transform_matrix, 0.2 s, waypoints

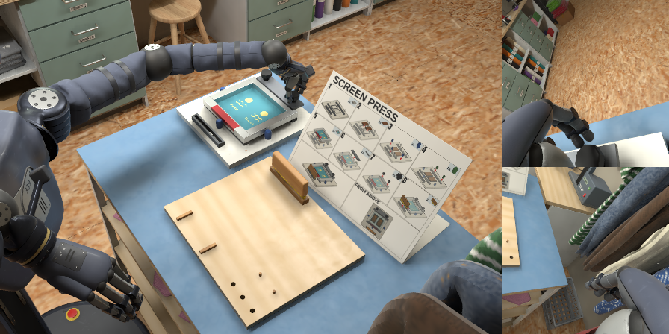R 363 -201 1199, 0 0 -100, 100 0 0, 96, tips 15 -12 123, 21 106 124, 4 106 125, -13 107 122, -28 104 102. L 603 660 950, 1 0 -100, -43 -90 0, 40, tips 15 -19 124, 24 -74 125, 7 -74 125, -9 -40 65, -21 -39 59. Base. Camera 659 -585 1933, -10 68 -72, 99 15 0
right matrix: 0.000 1.000 -0.001 0.363 1.000 0.000 0.000 -0.201 0.000 -0.001 -1.000 1.199; gripper: 0.096; thumb: 0.015 -0.012 0.123; index: 0.021 0.106 0.124; middle: 0.004 0.106 0.125; ring: -0.013 0.107 0.122; little: -0.028 0.104 0.102
left matrix: 0.904 -0.428 0.006 0.603 -0.428 -0.904 -0.002 0.660 0.006 0.000 -1.000 0.950; gripper: 0.040; thumb: 0.015 -0.019 0.124; index: 0.024 -0.074 0.125; middle: 0.007 -0.074 0.125; ring: -0.009 -0.040 0.065; little: -0.021 -0.039 0.059
base: 0.000 0.000 0.000

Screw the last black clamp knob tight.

right matrix: 0.000 1.000 0.000 0.362 1.000 0.000 0.000 -0.201 0.000 0.000 -1.000 1.199
left matrix: 0.909 -0.416 0.003 0.602 -0.416 -0.909 -0.004 0.660 0.004 0.002 -1.000 0.949; index: 0.024 -0.073 0.125; ring: -0.010 -0.040 0.066; little: -0.022 -0.039 0.059
